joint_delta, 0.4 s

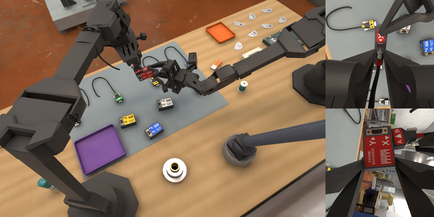R joints 75 44 73 76 -47 20, 365 131 138, 86 49 -15, 6 20 98, 39. L joints 39 9 84 9 79 116, 378 174 196, 1 -20 -98, -98 20 -5, 10. Camera -88 302 678, 47 -21 -86, -48 -88 -5

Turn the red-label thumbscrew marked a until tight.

R500500500500500500490 L498500500501500683501
